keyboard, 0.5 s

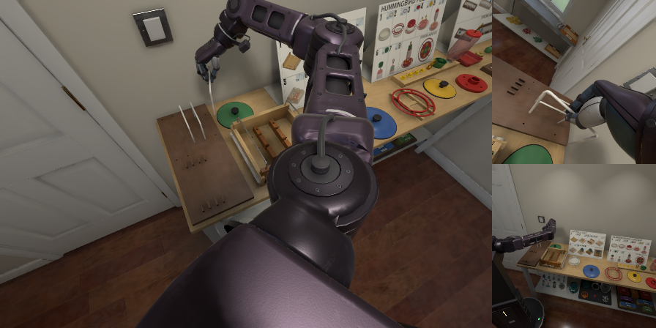R -114 391 537, -7 100 -2, -98 -8 -21, 0, tips 13 34 104, 17 43 105, 3 41 105, -10 38 102, -23 43 91. Base. Head -56 59. Camera 620, 0 86 51, 100 0 0

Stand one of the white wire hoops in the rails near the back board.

> d67 r6 s11 e25 l1
